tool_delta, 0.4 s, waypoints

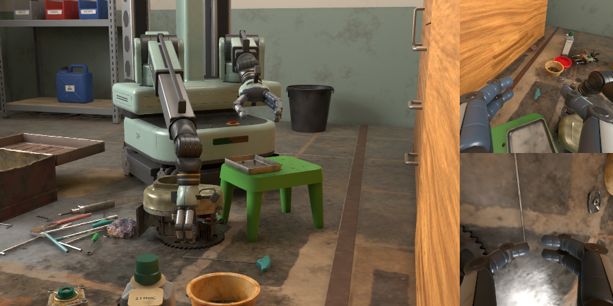R -105 527 1360, 1 97 -26, -16 -26 -95, 17, tips 0 -18 130, 12 15 131, -12 15 130. L 84 223 1540, 11 47 -87, -99 0 -13, 75, tips 0 47 146, 12 -45 147, -12 -45 147. Camera 585, 0 21 98, 100 0 0

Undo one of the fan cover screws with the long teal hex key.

R502484522500500500497t500502500i500500499m500500501 L500500500500500500501t500500500i500500500m500500500
